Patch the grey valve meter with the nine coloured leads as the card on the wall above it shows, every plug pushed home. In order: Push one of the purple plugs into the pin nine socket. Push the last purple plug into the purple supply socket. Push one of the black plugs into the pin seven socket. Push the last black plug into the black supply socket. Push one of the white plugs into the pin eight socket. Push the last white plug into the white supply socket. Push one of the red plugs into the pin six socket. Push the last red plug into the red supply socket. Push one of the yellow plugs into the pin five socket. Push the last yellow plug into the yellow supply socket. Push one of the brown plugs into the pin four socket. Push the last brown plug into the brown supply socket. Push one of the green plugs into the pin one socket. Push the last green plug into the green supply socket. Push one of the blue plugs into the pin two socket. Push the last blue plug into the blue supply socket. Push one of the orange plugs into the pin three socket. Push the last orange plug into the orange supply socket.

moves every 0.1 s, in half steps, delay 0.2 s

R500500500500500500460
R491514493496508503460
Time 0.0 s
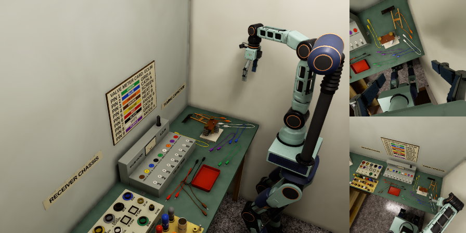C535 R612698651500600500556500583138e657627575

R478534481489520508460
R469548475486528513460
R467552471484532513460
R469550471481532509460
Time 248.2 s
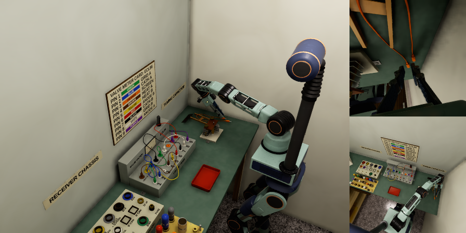C535 R582791686562576483526500597023e577713623

hold
R519508493
R538516485e482458481
R546524482e484462480
R538530485e490480488
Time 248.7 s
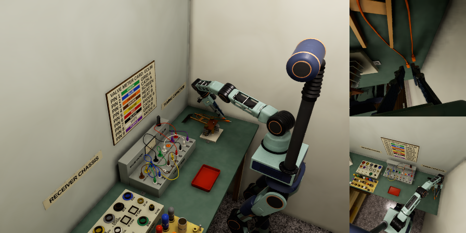C535 R585793685562576483526500597023e576708621

R525532490
R510524496
R502514498
R500504500
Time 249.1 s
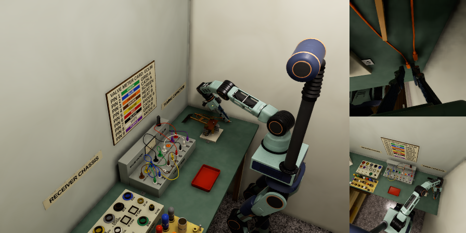C535 R591799682562577483526500597023e574707620

hold
hold
R500504500500500502490
R500504500500500502490
R500504500498500500479
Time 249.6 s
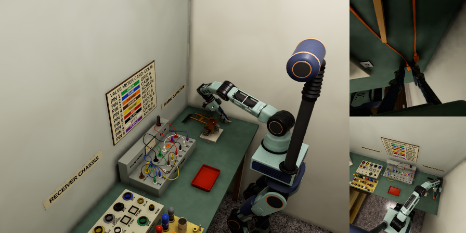C535 R591799682562576484526500597022e574707620

hold
hold
hold
hold
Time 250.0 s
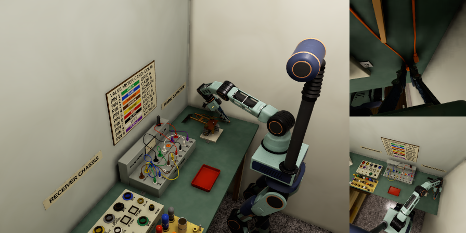C535 R591799682562577483526500597011e574707620

hold
hold
hold
Re507496505
Re519488515
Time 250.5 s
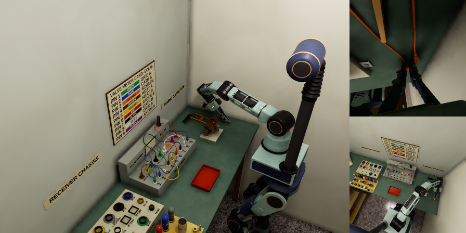C535 R591799682562577483526500597010e574707620

Re528484523
Re533484525
Re537486528
Re540490530
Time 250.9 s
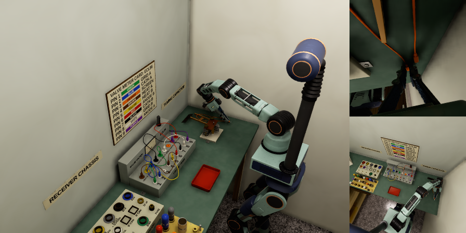C535 R592799682563576484526500597010e578705622

R498502498e539492526
Re539496526
Re539500526
Re541502523
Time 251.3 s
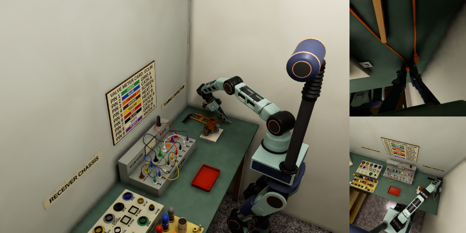C535 R591800682563576484526500597010e587702629

Re541506523
Re541510523
Re543514523
R500502500e542518521
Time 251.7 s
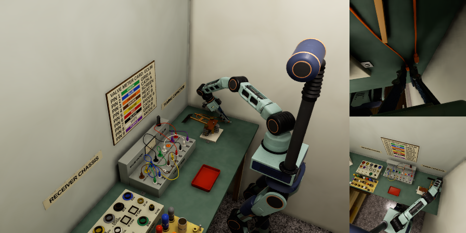C535 R591800682562576484526500597010e593703632

Re540524521
Re538524518
Re537526516
R500500502e535532514
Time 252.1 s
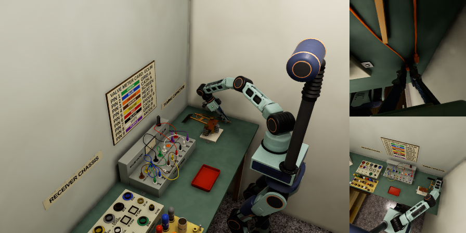C535 R591800682562576484526500597010e603707638

Re533534515
Re533536513
Re535540512
R502494500e537538512
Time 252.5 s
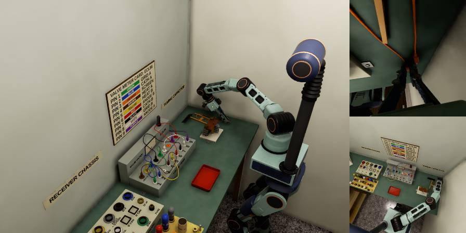C535 R591800682562577483526500597010e607711639

R502472500e547538516
R505444503502502502500e540492509
R500414500509500505500e538438506
R500398498516500507500e549418504
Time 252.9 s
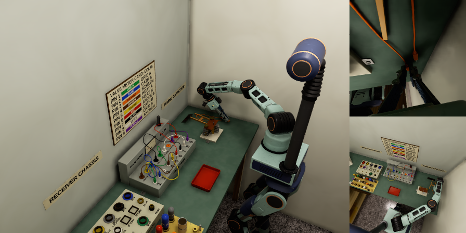C535 R591794682561577483526500596010e614714642

R504388499518500509500e556410496
R504390497518500511500e553414491
R501388496520500511500e550414483
R499388496520500511500e543418478
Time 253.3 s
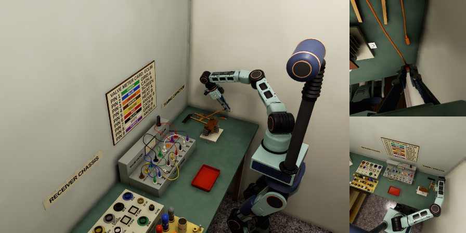C535 R592771682556583495526489596010e626695641

R499388496520500511500e540422473
R501390496520498511500e537426469
R501386496520498511500e536428463
R499386494520498511500e532430460
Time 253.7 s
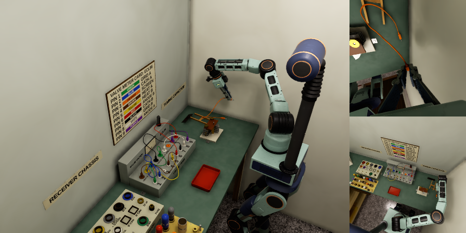C535 R592750681550587507526477594010e633682637

R497388494520496511500e529434458
R499386494522496510500e529436456
R499388494522496510500e527442455
R499388494520496511500e522448453
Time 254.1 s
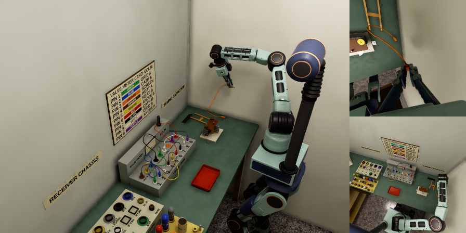C535 R591725680542588523526465590010e641666628

R497388496520496511500e518450452
R499388496520494509500e516454453
R497388494520494509500e514458453
R497386492520494509500e512462453
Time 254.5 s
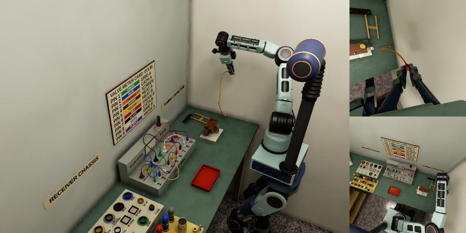C535 R591698679533586539527452583010e647652616

R496388490520494509500e509466456
R494388489518494509500e505470457
R488392480516494509500e499470458
R480398467516492507500e495472458
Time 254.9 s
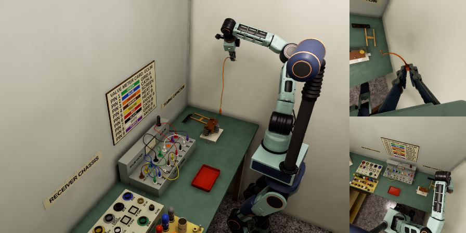C535 R590673677524582552527442577010e649645606

R471410448515492505500e491472459
R462420434514492508500e488474457
R454442421511492506500e489478459
R450464411509492507500e490480465
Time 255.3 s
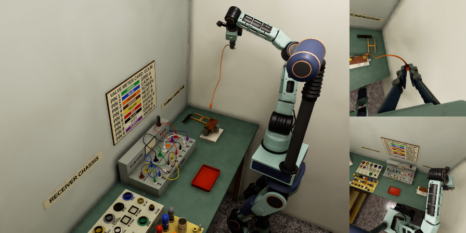C535 R585655668517577561526436573010e648640599

R447482406505492505500e491484469
R447496404503490506500e487486474
R445504406501490504500e484488476
R445506404499490504500
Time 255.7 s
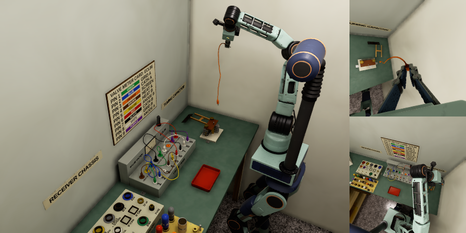C535 R574648649510574567524433570010e645635591

R442508401497490505500
R444508402494490503500
R444508400490488502500
R442508402488488502500
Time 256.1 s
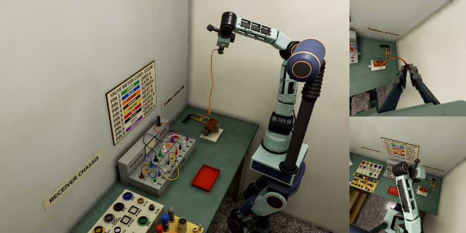C535 R560649625502574567520434573010e639632584

R442506402487488504500
R444508400486490502500
R448510398484488503500
R452510399482488503500
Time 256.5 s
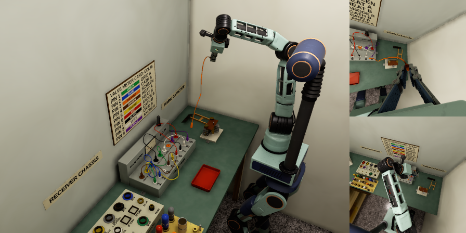C535 R549651607496579561516441579010e633630577

R464510409480490501500
R471510416482492501500
R473510413482492501500
R475514405478490502500
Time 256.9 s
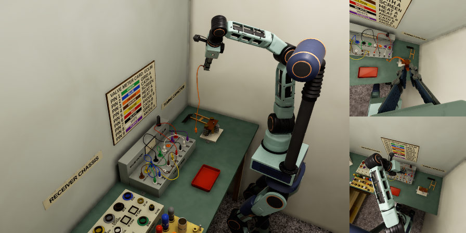C535 R540653586491586550510451587010e626628563

R477520394474490501500
R484522387472490501500
R488524386472490503500
R494524387470492503500e492502503
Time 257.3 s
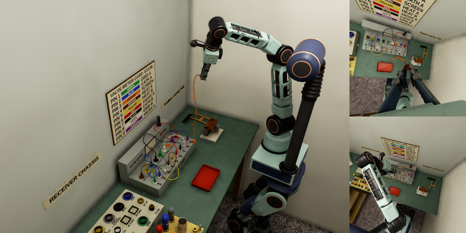C535 R534656565487593534505466594010e620629565

R500526386470492503500e496502503
R503528388470492503500e502500500
R503528388472494505500e508498497
R503530388472496505500
